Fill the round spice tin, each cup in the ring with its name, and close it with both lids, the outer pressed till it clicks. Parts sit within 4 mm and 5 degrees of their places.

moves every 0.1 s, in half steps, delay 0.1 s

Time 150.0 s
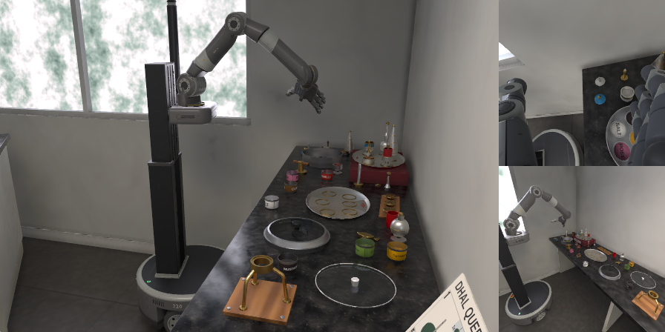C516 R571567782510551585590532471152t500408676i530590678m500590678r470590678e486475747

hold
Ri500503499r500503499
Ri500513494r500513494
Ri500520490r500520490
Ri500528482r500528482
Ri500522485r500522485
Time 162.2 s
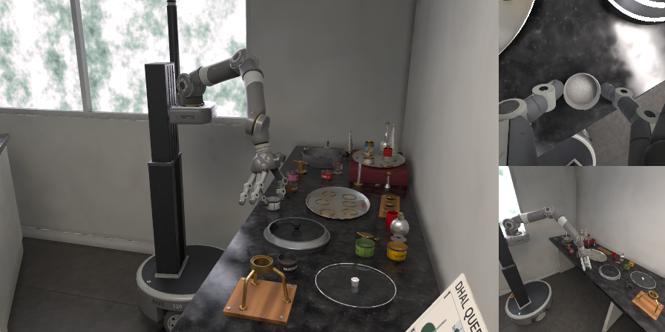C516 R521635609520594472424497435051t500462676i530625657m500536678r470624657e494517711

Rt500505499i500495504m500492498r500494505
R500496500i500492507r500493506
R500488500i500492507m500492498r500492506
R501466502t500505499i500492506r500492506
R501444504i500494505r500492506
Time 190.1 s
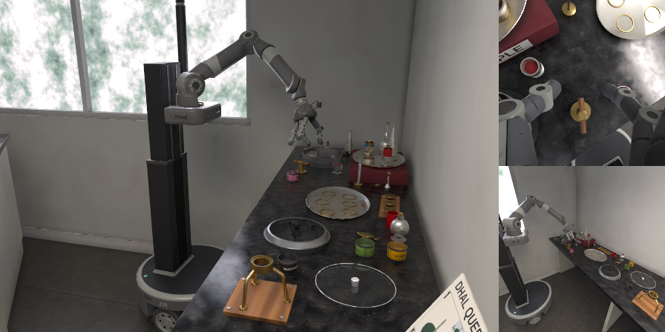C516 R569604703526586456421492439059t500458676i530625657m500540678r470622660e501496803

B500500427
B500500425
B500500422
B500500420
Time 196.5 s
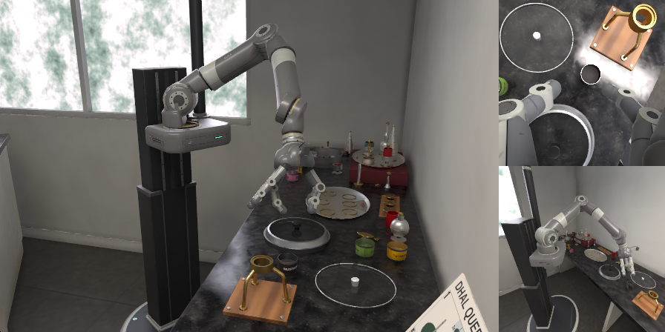C516 R540604518506586450403492476059t500458676i530625657m500540678r470622660e519495637

B505501577
B504501575
B504501571
B504501567
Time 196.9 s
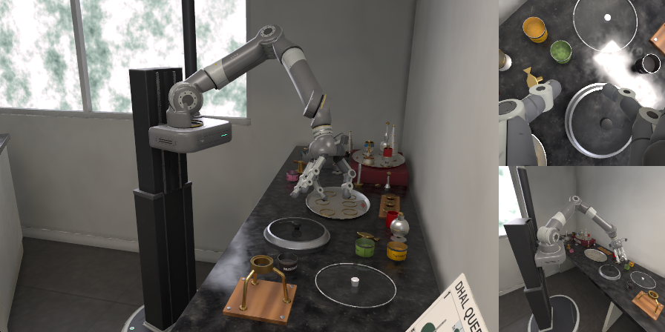C516 R566604544516586452410492457059t500458676i530625657m500540678r470622660e521495653

B503501561
R499500498 B503501555
B503501549
B502501542
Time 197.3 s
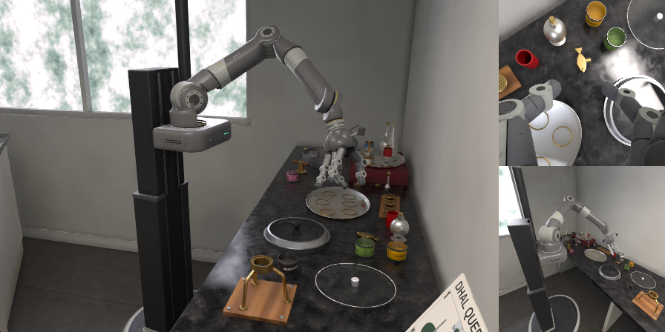C516 R584604570525586456420492441059t500458676i530625657m500540678r470622660e520495670

R499500498 B502501534
B501501526
R499500498 B501501518
R499500496500502500500 B500501510
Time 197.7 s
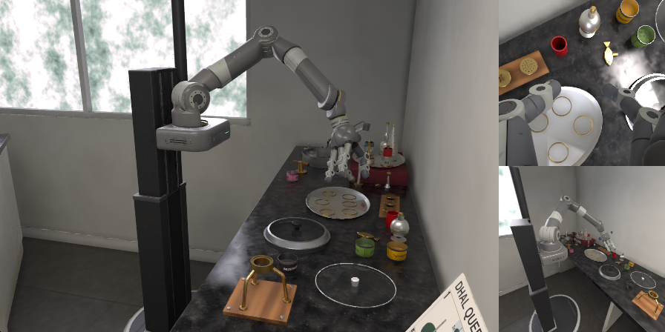C516 R592604586529586458426492433059t500458676i530625657m500540678r470622660e517495680

hold
R499500498
hold
hold
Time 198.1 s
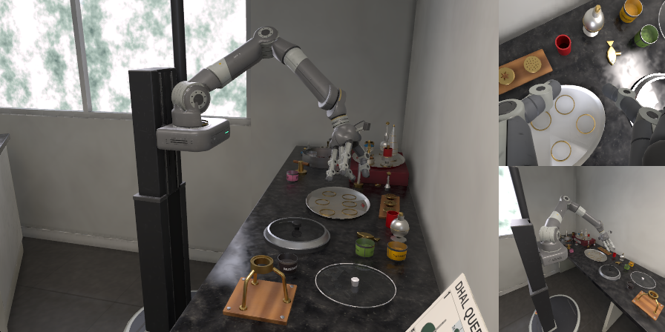C516 R592604586529586458426492433059t500458676i530625657m500540678r470622660e517496681

hold
R504494473501494502500t500498500m500503500 B500500500
R508488444501488504500
R511490416502484506500t500498500
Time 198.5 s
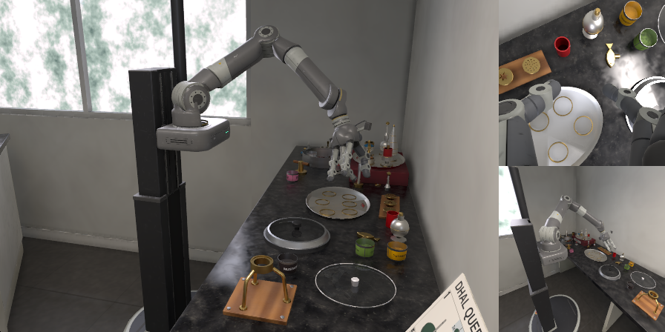C516 R593603581529587460429491430062t500457676i530625657m500542678r470622660e519494675

R512496401500482506500
R515500395499480504500
R515502395499478503500
R514504394499478503500
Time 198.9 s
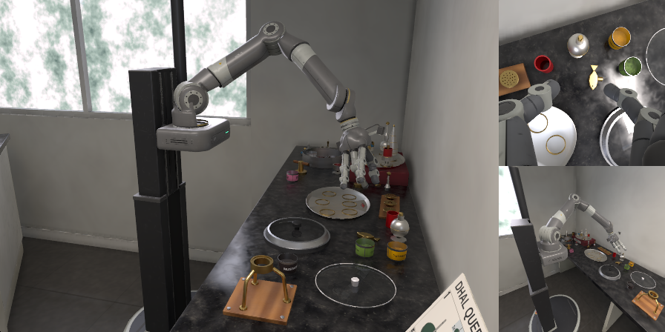C516 R596603558531588464441488420063t500456676i530625657m500543678r470622660e524492652

R515506395499480503500
R515512397499480504500
R515520397500480506500
R513530398501480508500
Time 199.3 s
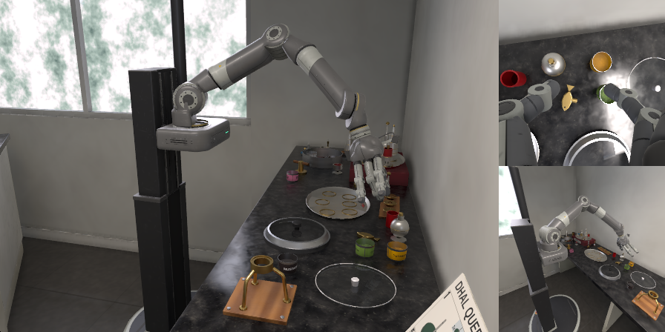C516 R600605535532589468455485412064t500456676i530625657m500543678r470622660e527498629

R514540404501480510500
R512552426501482510500
R510558448501486508500
R505550473498490505500
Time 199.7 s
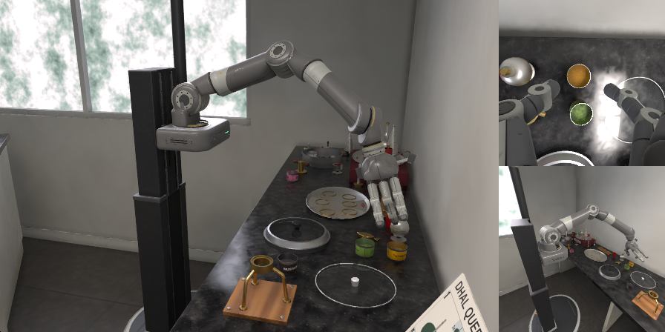C516 R602616518529592474469483407064t500456676i530625657m500543678r470622660e529514610

R502538489499492503500e506534487
R502522499e505520496
Re500504500
hold
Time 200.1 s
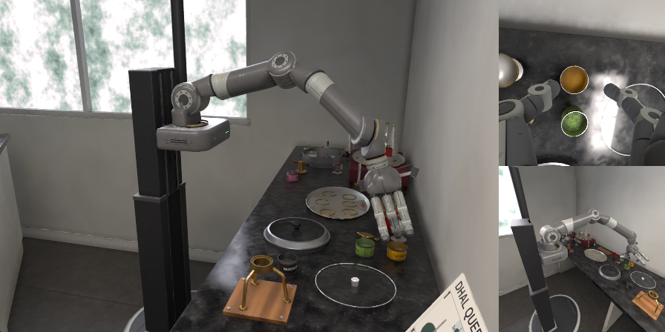C516 R602622516528592475472483406064t500456676i530625657m500543678r470622660e530519608

hold
R501526502498500501500
R503552503
R503562503
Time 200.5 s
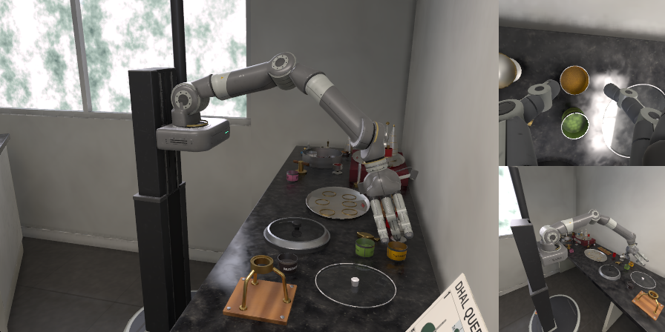C516 R602627517528592474472482406064t500456676i530625657m500543678r470622660e531522608

R500554500
R498538501
R500522500
hold
